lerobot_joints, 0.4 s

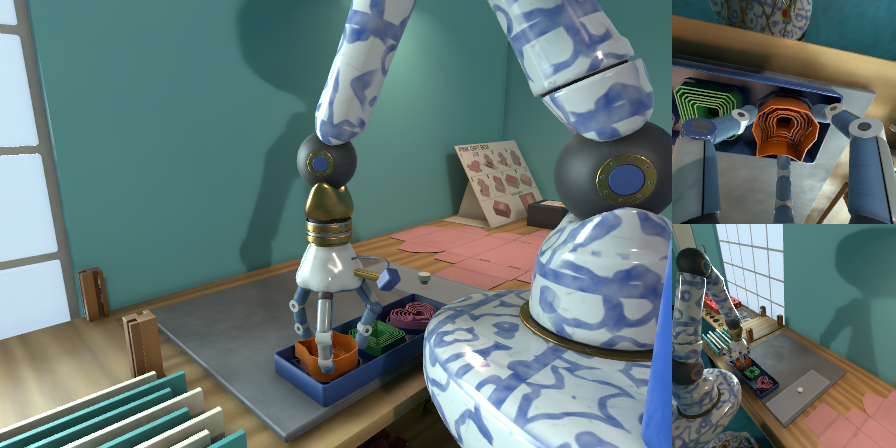R joints -31 22 5 137 -6 22 -33, 315 181 56, 0 0 -100, 27 96 0, 68, tips 0 -41 146, 37 21 146, -36 20 146. Torso joints 515. Base. Camera -122 499 354, 78 -59 -23, -61 -79 -3
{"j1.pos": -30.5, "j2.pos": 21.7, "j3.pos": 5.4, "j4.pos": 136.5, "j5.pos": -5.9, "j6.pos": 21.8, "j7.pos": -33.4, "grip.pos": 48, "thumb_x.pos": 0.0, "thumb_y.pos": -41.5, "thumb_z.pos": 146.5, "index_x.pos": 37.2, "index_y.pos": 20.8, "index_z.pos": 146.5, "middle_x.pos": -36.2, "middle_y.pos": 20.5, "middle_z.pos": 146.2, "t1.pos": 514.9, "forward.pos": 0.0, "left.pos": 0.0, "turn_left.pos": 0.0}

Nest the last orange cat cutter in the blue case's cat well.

{"j1.pos": -31.0, "j2.pos": 23.9, "j3.pos": 4.8, "j4.pos": 136.6, "j5.pos": -6.5, "j6.pos": 19.5, "j7.pos": -32.9, "grip.pos": 37, "thumb_x.pos": 0.0, "thumb_y.pos": -35.2, "thumb_z.pos": 145.6, "index_x.pos": 27.6, "index_y.pos": 15.6, "index_z.pos": 144.6, "middle_x.pos": -27.2, "middle_y.pos": 15.6, "middle_z.pos": 144.8, "t1.pos": 515.0, "forward.pos": 0.0, "left.pos": 0.0, "turn_left.pos": 0.0}
